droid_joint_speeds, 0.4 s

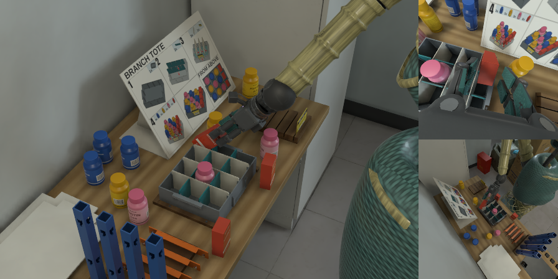R joints 144 5 53 124 -112 -27 105, 583 219 130, 49 44 -75, 57 -81 -10, 54. Torso joints 466. Base. Camera -461 813 1187, 66 -34 -67, -47 -88 -1

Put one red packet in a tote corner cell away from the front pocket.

[-0.08, 0.07, 0.06, 0.06, -0.29, -0.13, 0.20, 0.52, 0.000, 0.000, 0.000, 0.000]
